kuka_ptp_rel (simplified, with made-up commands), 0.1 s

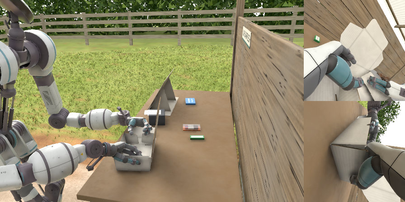R joints 36 48 -50 113 26 -21 -49, 653 -109 58, 86 2 -50, -2 100 1, 22, tips 19 38 152, 28 86 155, 6 75 153. L joints 14 13 3 97 99 -51 -10, 620 121 90, 8 -98 -17, -98 -4 -21, 57, tips 28 -23 154, 30 -99 155, 6 -100 155. Torso joints 518. Base. Camera 864 -1166 758, -11 93 -34, 99 11 -3

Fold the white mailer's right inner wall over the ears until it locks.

R: PTP_REL {A1 0.06, A2 -0.02, A3 -0.03, A4 -0.04, A5 0.03, A6 -0.01, A7 -0.01}
R: GRIP(7.2)
L: PTP_REL {A1 0.08, A2 -0.01, A3 -0.03, A4 -0.06, A5 -0.02, A6 0.01, A7 0.03}
L: GRIP(71.7)
L: SET_thumb({thumb_x -1.6, thumb_y 1.4, thumb_z -0.3})
